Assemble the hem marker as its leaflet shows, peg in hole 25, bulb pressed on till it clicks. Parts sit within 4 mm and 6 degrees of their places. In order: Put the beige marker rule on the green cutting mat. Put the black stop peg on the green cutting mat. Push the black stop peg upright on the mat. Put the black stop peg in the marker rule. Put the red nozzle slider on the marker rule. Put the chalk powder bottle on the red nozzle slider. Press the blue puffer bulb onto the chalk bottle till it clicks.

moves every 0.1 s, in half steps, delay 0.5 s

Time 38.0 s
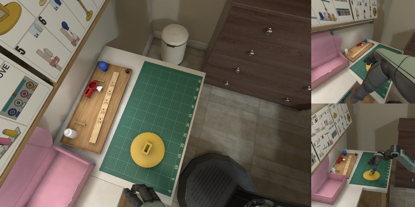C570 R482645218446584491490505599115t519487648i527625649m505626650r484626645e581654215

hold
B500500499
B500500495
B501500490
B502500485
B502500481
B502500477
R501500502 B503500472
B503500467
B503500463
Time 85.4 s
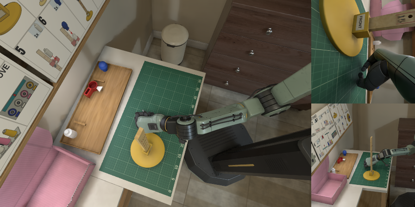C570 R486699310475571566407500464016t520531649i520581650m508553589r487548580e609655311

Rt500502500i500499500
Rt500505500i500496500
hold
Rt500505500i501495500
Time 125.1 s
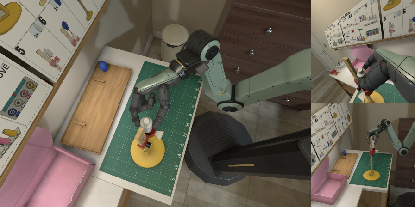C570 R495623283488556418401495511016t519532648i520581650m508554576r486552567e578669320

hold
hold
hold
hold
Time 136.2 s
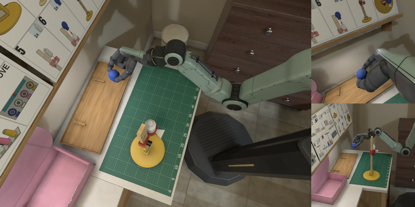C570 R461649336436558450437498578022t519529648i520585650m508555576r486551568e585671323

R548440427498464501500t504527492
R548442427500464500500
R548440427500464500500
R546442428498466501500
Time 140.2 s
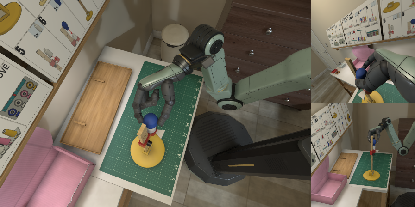C570 R497621285488556418401494510022t524529648i522585650m508555576r486551568e577668322

R490498487
R492496486
R492496483
R494498485
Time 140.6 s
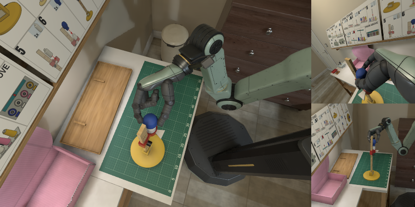C570 R496620284488556418401495510022t523529648i521585650m508555576r486551568e576667322

R496500491
hold
R502502506t502527492
R507504512
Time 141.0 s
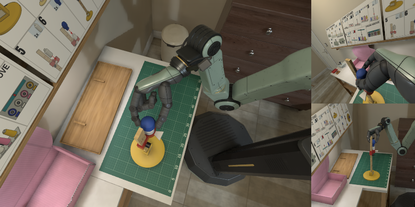C570 R495619282489557418401496510022t522529648i520585649m508555576r486551568e573666321

R506504511
R503502508t501521495i502480495
Rt500507499i500493499
Rt500499500i501500500
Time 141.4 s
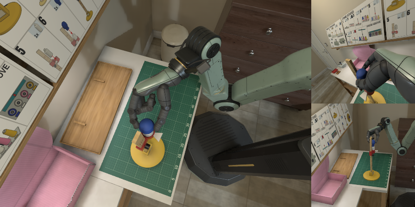C570 R494619281489557418401496510022t522529648i520585649m508555576r486551568e573666320

R500502500i501501500
hold
Rt499500500i500501500
Rt500498500i500502500
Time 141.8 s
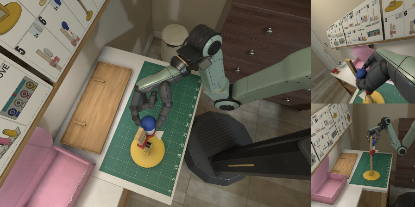C570 R495619283489557418401496510023t522527649i520585650m508555576r486551568e574667321

Rt499492500i499507500m500499504r500499503
Rt498489500i499509500m500498508r500498507
Rt498493500i499506500m500498509r500497508
Rt499498500i500501500m500499508r500499506
Rt499501500i500499500m500500505r500499505
Rm500500503r500500503
Rm500500502r500500502
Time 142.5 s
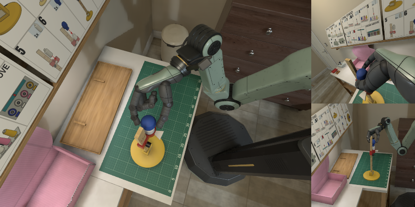C570 R495620283489557418401496510032t521521649i520592650m508554578r486551570e574667321

hold
hold
R501496504
R502492509
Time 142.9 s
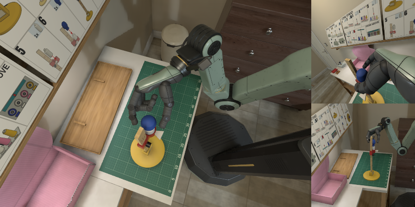C570 R495620283489557418401496510037t520517649i520595650m508552588r486548578e574667321

R502484516
R504476522t500498500i500502500
R504468532t500494500i500505500
R506460541t500491500i500509500
R506454545t500491500i500509500
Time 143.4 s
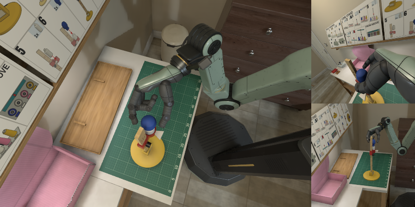C570 R495619284489557418401496510037t520517649i520595650m508552589r486549579e573666322

R506452548
R506456545i500502500
R505462536
R502474523
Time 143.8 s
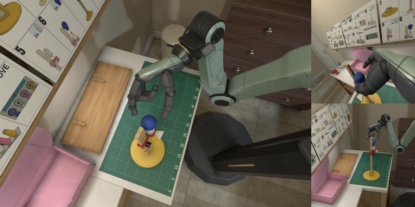C570 R496612291489557418401496510045t519512649i520600650m508552589r486549579e567663327

R502486513
R502492506
hold
hold
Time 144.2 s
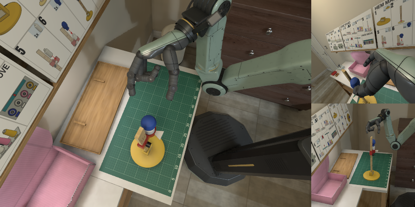C570 R497602300489557418401496510053t519507649i520606650m508552589r486549579e560656336

hold
hold
hold
hold
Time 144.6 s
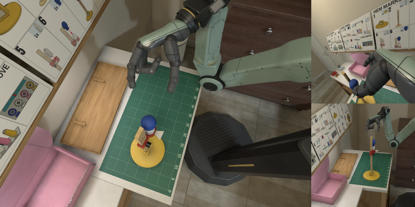C570 R498600302489557418401496510053t519507649i520606650m508552589r486549579e558654338

hold
hold
hold
hold
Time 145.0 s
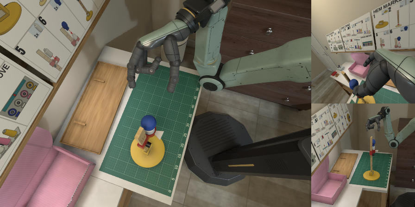C570 R498600302489557418401496510053t519507649i520606650m508552589r486549579e558654338

hold
hold
hold
